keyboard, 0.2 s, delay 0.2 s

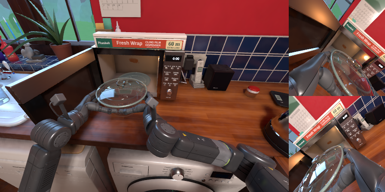R -50 319 390, -80 23 56, 57 -1 82, 96, tips 14 -21 117, 19 122 114, 3 118 119, -13 113 118, -27 109 99. L -141 318 395, 84 23 49, 51 1 -86, 96, tips 14 21 117, 20 -122 114, 3 -118 119, -13 -114 118, -28 -108 100. Base. Head 0 34. Camera 1390, 0 60 80, 100 0 0

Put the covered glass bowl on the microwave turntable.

R> w1 thumb 1 0 -1 index -1 0 0 middle 1 -1 1 L> w1 B 1 0 0.0
